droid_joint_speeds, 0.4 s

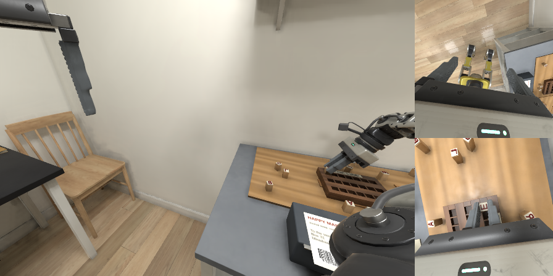R joints 42 117 -84 62 -20 72 -102, 181 -690 60, 44 25 -86, 50 -87 0, 17. L joints 128 10 -76 77 -55 115 -100, 341 6 356, 0 0 -100, 0 -100 0, 110. Torso joints 311. Base. Camera 112 -56 396, 71 -56 -43, -62 -78 0

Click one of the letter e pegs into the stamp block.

[0.00, -0.02, -0.01, -0.02, 0.00, 0.00, 0.00, 0.92, 0.00, 0.00, 0.00, 0.00, 0.00, 0.00, 0.00, 0.00, 0.000, 0.000, 0.000, 0.000]
